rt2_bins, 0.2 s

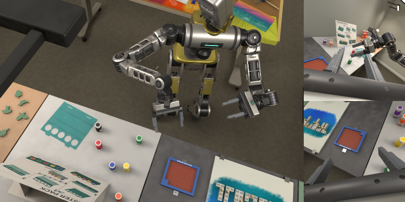R 552 -237 218, 68 19 -71, 26 -97 0, 110. L 519 3 327, 27 -96 -8, -94 -28 19, 50. Base. Camera 1014 -403 1240, -50 8 -86, 1 100 8

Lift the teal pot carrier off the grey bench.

0 128 128 128 128 128 128 0 142 128 127 125 136 123 140 128 128 128
